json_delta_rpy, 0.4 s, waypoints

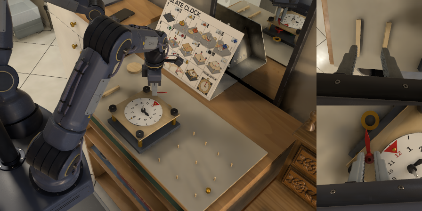R 509 -83 113, 0 0 -100, -64 -77 0, 15. L 442 161 142, 0 -1 -100, 1 -100 1, 40. Base. Camera -46 -748 914, 46 53 -71, 76 -65 1

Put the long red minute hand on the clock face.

{"right": {"position": {"x": -70.3, "y": -31.6, "z": 31.2}, "rotation": {"roll": -0.1, "pitch": 0.6, "yaw": 33.9}, "grip": 0.00}, "left": {"position": {"x": -0.2, "y": -0.3, "z": 0.2}}}
